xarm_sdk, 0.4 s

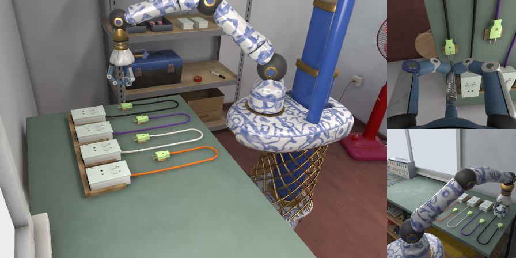R 573 -239 103, 0 4 -100, 60 80 3, 7, tips 0 -10 131, 8 6 131, -13 6 131. Base. Camera 831 964 686, -36 -76 -54, -92 40 5
arm.set_servo_cartesian([573.1, -239.2, 103.5, 178.5, -1.4, 143.2])
arm.set_gripper_position(40)
arm.move_thumb(0.0, -10.2, 131.1)
arm.move_index(8.0, 5.8, 130.7)
arm.move_middle(-12.6, 5.9, 130.7)
base.move(0.0, 0.0, 0.0)

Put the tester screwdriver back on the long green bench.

arm.set_servo_cartesian([574.3, -241.4, 101.9, 178.4, -1.9, 192.5])
arm.set_gripper_position(0)
arm.move_thumb(-1.0, -2.1, 126.0)
arm.move_index(-11.0, 2.8, 116.7)
arm.move_middle(11.4, -4.1, 107.7)
base.move(0.0, 0.1, 0.0)
